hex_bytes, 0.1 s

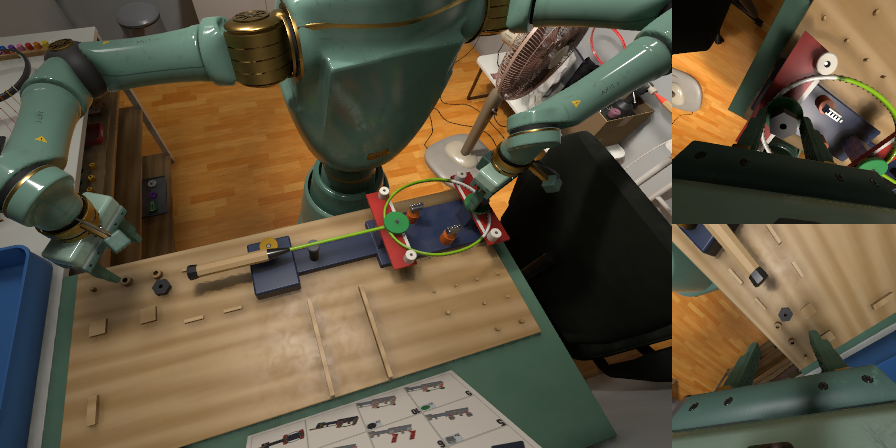R -362 542 232, 1 100 1, -19 1 -98, 68. L 346 602 410, -1 100 1, -79 0 -61, 46. Base. Camera 733, 3 87 49, 100 -3 0

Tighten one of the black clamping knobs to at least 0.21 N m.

8008008008008008006247F87FA8028007FE77EF1C800800800
